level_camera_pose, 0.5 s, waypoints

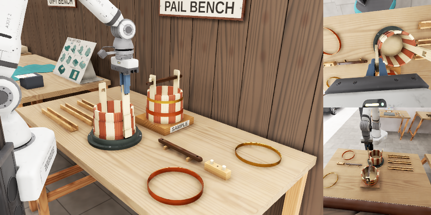R -133 313 1036, 0 100 0, -68 0 73, 9. Base. Camera 547, 0 35 94, 100 -1 0
R467578509500600500432500573009 B500500500

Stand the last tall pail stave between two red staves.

R465584511501600500432501574000 B501500500
